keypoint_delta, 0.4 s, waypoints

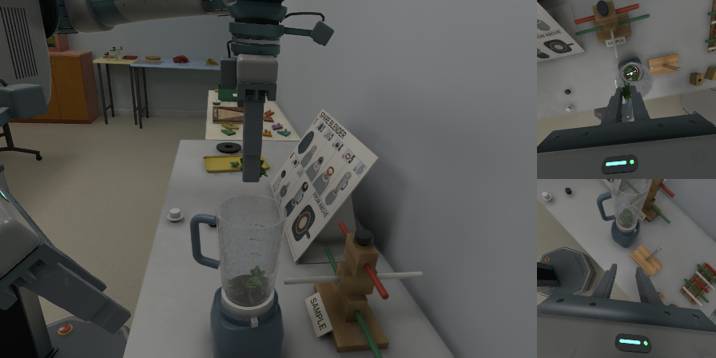R -156 277 276, 34 87 37, 73 0 -68, 44. L -14 207 484, 0 100 1, 8 1 -100, 20. Base. Camera 550, 3 42 91, 100 -6 0

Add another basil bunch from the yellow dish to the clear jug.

R500500501 L501583478502500503503501494 B500500500
